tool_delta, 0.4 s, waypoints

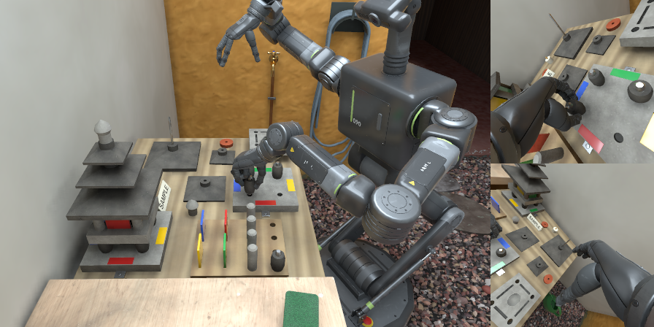R -16 379 1135, 1 100 0, -95 1 -31, 96, tips 15 -12 123, 21 106 124, 4 106 125, -13 107 122, -28 104 102. L 14 639 838, -1 100 0, 87 1 -50, 26, tips 15 -25 124, 24 -67 125, 6 -66 125, -10 -42 56, -22 -41 51. Base. Camera 700, 0 56 83, 100 0 0

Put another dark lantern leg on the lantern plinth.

R500500500t500500500i500500500m500500500r500500500 L500501514500500500485t502484496i499508498m500508497r500500500l500500500 B500500500
